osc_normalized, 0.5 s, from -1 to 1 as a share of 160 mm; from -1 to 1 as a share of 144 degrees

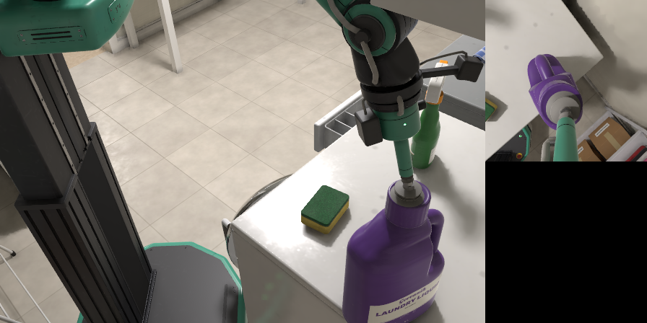R 589 -362 1117, 22 -16 -96, 16 -97 20, 0. Camera 420 -819 1648, -9 73 -68, 100 3 -9

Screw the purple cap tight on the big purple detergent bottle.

[0.004, 0.008, -0.005, 0.003, -0.002, -0.011, 1.00]
